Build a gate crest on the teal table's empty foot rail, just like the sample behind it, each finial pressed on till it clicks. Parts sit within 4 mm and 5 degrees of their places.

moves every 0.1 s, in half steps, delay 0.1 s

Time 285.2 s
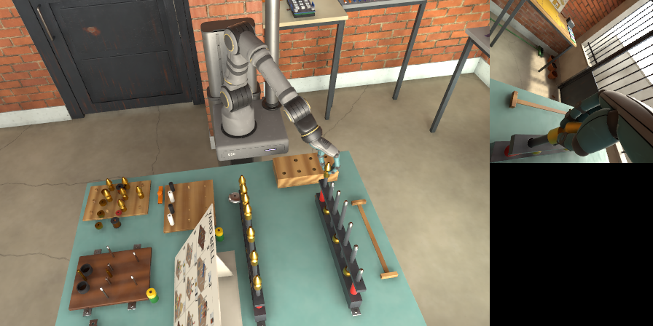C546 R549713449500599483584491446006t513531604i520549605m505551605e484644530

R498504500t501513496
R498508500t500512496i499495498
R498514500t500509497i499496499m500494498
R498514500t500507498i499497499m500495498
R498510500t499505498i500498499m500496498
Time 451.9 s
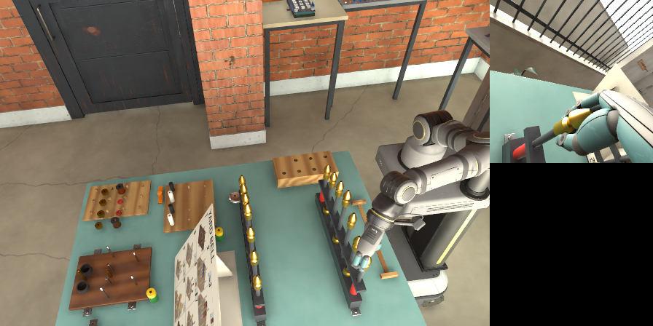C546 R560713367496600494431493428010t513529605i521555606m505548604e646677428

R499514504500522500500i498492498
R499520504500532500500t503514495i498490497m500497499
R497526504500538500500t503514495i498489497
R497528504500540500500t503513495
R500524502500536500500t503511496e514526490
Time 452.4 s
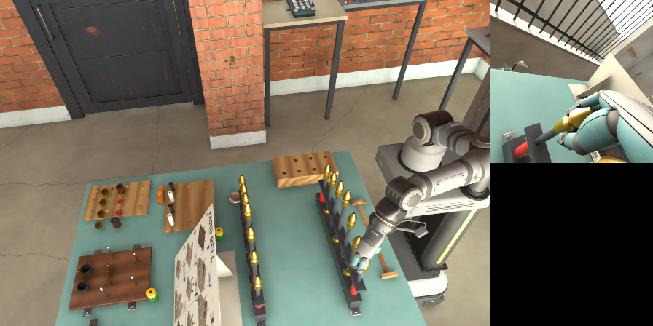C546 R560717368495600495419493442006t513531604i521556606m505545603e649683426

R499518504500528500500t503510497i498490498m500501501e507516493
R500510502500518500500t503509498e504506499
Rt503507498i498491498
R500500502t503506498i498492498m500502501
Rt502504498i498493498
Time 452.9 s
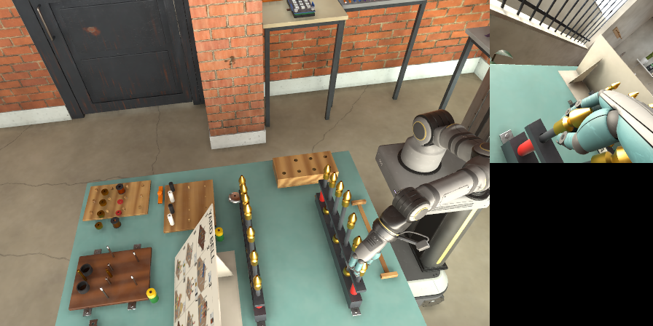C546 R560720368495600496411493456008t513531605i521556607m505546604e651685425

Rt501504499m500502501
Rt501503499i499494498m500502500
Ri499495499
Rt500502499i500497499
Rt500501500i500499500m500499500
Rt500499500i500501500m500499500
Ri500502500m500501500
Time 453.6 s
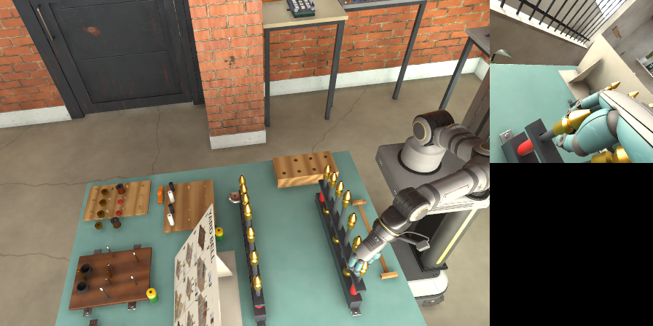C546 R560720368495600496411493455012t513528605i521556606m505548604e651685425

R498500502t500498500i500502500m500503500
Rt500497500i500503500
Rt500493500i499506500m500508501
Rt500488500i499509499m500513501
Rt500485500i499513499m500517501
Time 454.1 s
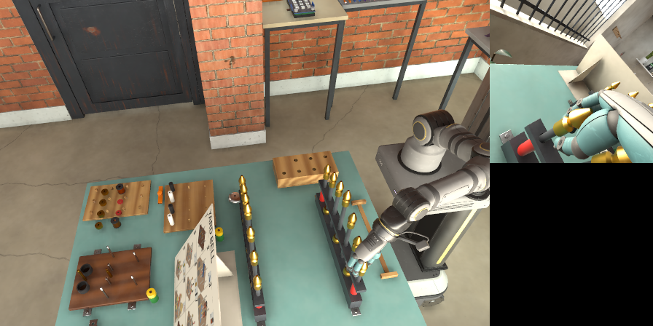C546 R560721368495600496411493455026t513521605i520562606m505557605e650685425

Rt500483499i500515499m500518500
Ri500510500m500513500
Rt500492500i500504500
hold
hold
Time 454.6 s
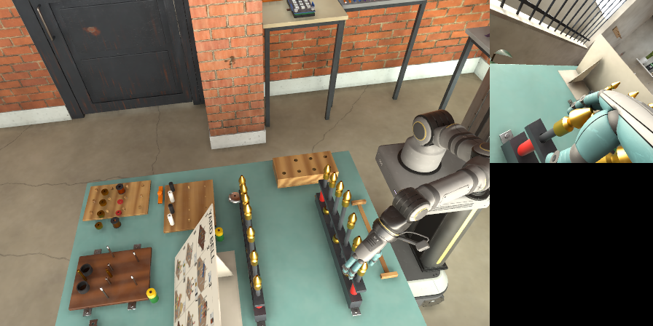C546 R560721368495600496411493455060t513503605i520576606m505575605e650685425

Re499490504
Re496464514
Re489442525
Re481430532
Re477430537
R500498502e471436536
